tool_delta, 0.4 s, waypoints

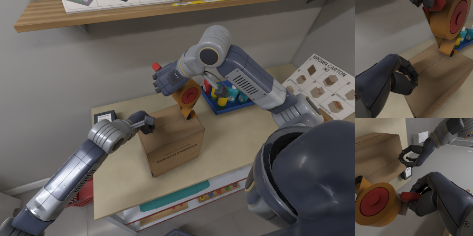R -21 365 453, -8 64 77, -81 41 -42, 17, tips 14 30 123, 21 60 124, 4 63 124, -13 64 123, -29 65 109. L -97 519 377, 40 90 15, 17 9 -98, 0, tips 17 -48 117, 21 -57 123, 4 -61 123, -12 -85 122, -27 -65 109. Base. Head -29 50. Camera 830, 0 77 64, 100 0 0

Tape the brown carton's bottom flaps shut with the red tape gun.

R502499500499500501485t509536483i499485494m500495498r501494498l501496499 L523530503526480503507t498511508i500499503m500502503r500507500l500507500 B500500500
